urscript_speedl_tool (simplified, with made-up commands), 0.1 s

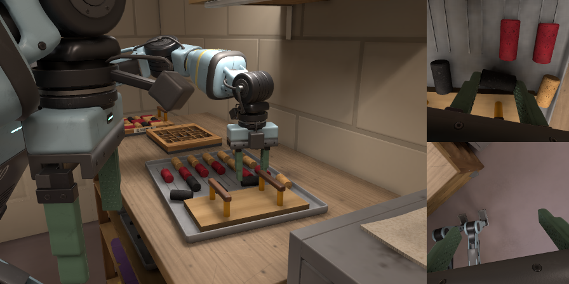R -115 177 299, 0 100 0, 3 0 -100, 110. L 85 328 789, 0 100 0, 98 0 17, 48. Base. Camera 369, -1 30 95, 100 2 0

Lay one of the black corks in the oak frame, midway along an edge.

right: speedl(in_tool([0.000, 0.000, 0.000, 0.00, 0.00, 0.00]), a=5)
right: rq_move(0)
left: speedl(in_tool([0.090, -0.026, -0.133, 0.00, 0.00, -0.04]), a=5)
left: rq_move(154)
set_base([0.000, 0.000, 0.00])
